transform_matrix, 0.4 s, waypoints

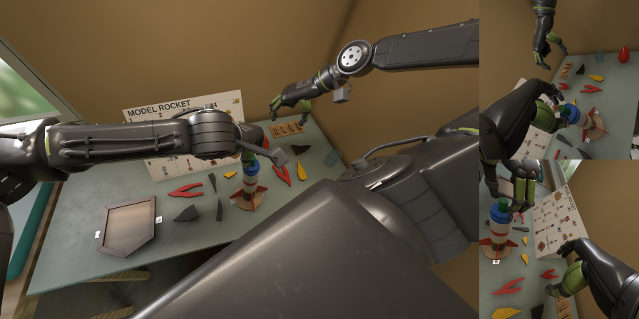R 342 -402 279, 1 0 -100, 80 60 0, 71, tips 15 4 124, 23 90 125, 6 90 125, -10 40 67, -22 39 60. L 284 -218 285, -3 -7 -100, -50 86 -4, 34, tips 15 -22 125, 24 -71 125, 6 -71 125, -10 -41 62, -22 -39 57. Base. Camera 82 -43 675, 46 -31 -83, -56 -83 0
right matrix: -0.602 0.799 0.006 0.342 0.799 0.602 -0.003 -0.402 -0.006 0.003 -1.000 0.279; gripper: 0.071; thumb: 0.015 0.004 0.124; index: 0.023 0.090 0.125; middle: 0.006 0.090 0.125; ring: -0.010 0.040 0.067; little: -0.022 0.039 0.060
left matrix: -0.864 -0.502 -0.035 0.284 -0.499 0.864 -0.071 -0.218 0.066 -0.044 -0.997 0.285; gripper: 0.034; thumb: 0.015 -0.022 0.125; index: 0.024 -0.071 0.125; middle: 0.006 -0.071 0.125; ring: -0.010 -0.041 0.062; little: -0.022 -0.039 0.057
base: 0.000 0.000 0.000

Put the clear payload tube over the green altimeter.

right matrix: -0.332 0.943 -0.001 0.256 0.943 0.332 -0.006 -0.445 -0.005 -0.003 -1.000 0.272; little: -0.021 0.039 0.060
left matrix: -0.848 -0.530 -0.032 0.292 -0.527 0.847 -0.070 -0.192 0.064 -0.043 -0.997 0.333; gripper: 0.033; thumb: 0.015 -0.023 0.125; index: 0.024 -0.070 0.125; ring: -0.010 -0.041 0.065; little: -0.021 -0.039 0.059
